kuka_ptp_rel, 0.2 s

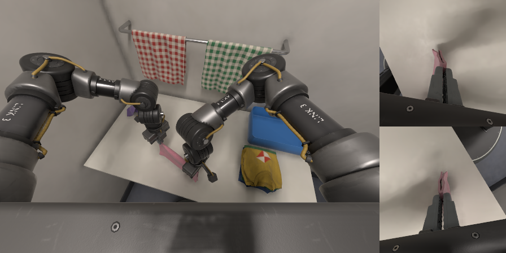R joints 85 -5 -114 121 -72 -16 164, 305 -25 152, -1 0 -100, -77 64 1, 5. L joints 86 20 -111 109 -70 -11 48, 444 144 153, 0 0 -100, 77 -64 0, 4. Torso joints 854. Base. Head 0 56. Camera 121 0 758, 56 0 -83, 0 -100 0

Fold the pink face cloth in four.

R: PTP_REL {A1 -0.33, A2 0.38, A3 -0.26, A4 -0.59, A5 0.24, A6 -0.23, A7 -0.96}
R: GRIP(6.7)
L: PTP_REL {A1 -0.47, A2 -0.25, A3 -0.15, A4 -0.85, A5 0.29, A6 -0.21, A7 -0.58}
L: GRIP(0.9)
